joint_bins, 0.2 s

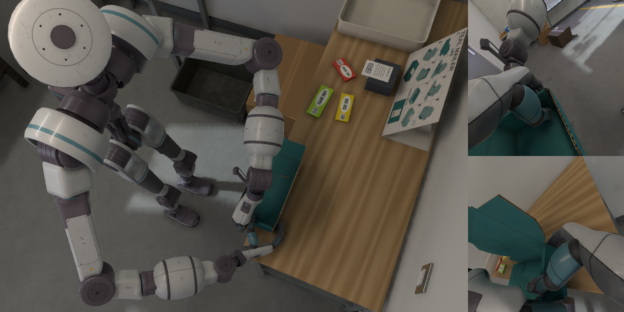R joints 31 47 -54 89 127 -27 12, 585 -99 828, -19 96 -20, 92 10 -37, 95, tips 35 -3 152, 29 113 154, 7 113 154. L joints 68 28 -94 98 78 -43 -27, 494 -111 811, -2 0 -100, 6 100 0, 14, tips 20 -42 152, 30 -77 154, 6 -76 153. Torso joints 562. Base. Camera 783 -402 2535, -23 28 -93, 91 39 -11

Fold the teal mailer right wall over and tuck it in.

128 128 128 129 128 128 128 173 126 130 128 128 128 128 128 128 128 128 128 128 128 128 128 128 1 128 128 128 128 128 128 128 128 128 128 128 128 128
